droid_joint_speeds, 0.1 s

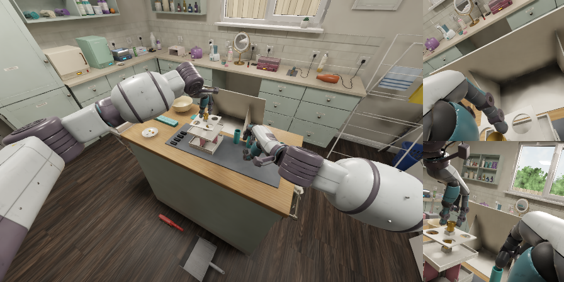R joints 48 62 -55 140 8 -61 88, 574 -131 212, 43 36 -83, 90 -8 44, 20, tips 24 30 133, 25 86 135, 9 55 93. L joints 84 32 -71 93 48 -73 48, 802 33 217, 3 -2 -100, -98 20 -3, 0, tips 4 -45 153, 40 -75 155, 9 -55 87. Torso joints 553. Base. Head 0 43. Camera 132 0 648, 73 0 -68, 0 -100 0

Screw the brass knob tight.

[0.00, 0.00, 0.00, 0.00, 0.00, 0.00, 0.00, 0.83, 0.000, 0.000, 0.000, 0.000, 0.000, 0.000, 0.000, 0.000, 0.000, 0.00, 0.00, 0.00, 0.00, 0.00, 0.00, 0.00, 0.96, 0.022, 0.022, 0.001, -0.010, -0.020, -0.003, 0.000, 0.000, 0.000, 0.000, 0.000, 0.000, 0.00, 0.00, 0.00]
